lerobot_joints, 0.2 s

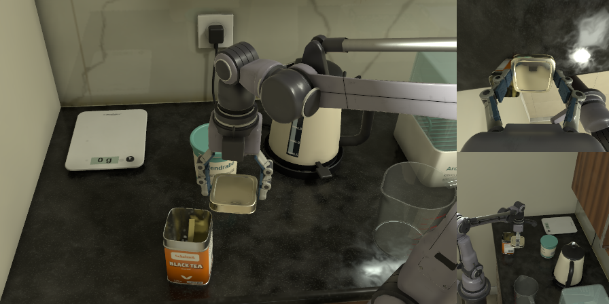R joints 7 -8 111 0 90 -131, 325 -39 149, 0 -1 -100, -83 -56 0, 81. Camera -45 426 714, 49 -60 -63, -77 -64 1
{"j1.pos": 6.5, "j2.pos": -8.0, "j3.pos": 111.0, "j4.pos": -0.4, "j5.pos": 89.7, "j6.pos": -130.9, "grip.pos": 76}

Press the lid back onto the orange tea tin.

{"j1.pos": -1.0, "j2.pos": -6.2, "j3.pos": 110.0, "j4.pos": -0.2, "j5.pos": 89.7, "j6.pos": -123.3, "grip.pos": 67}
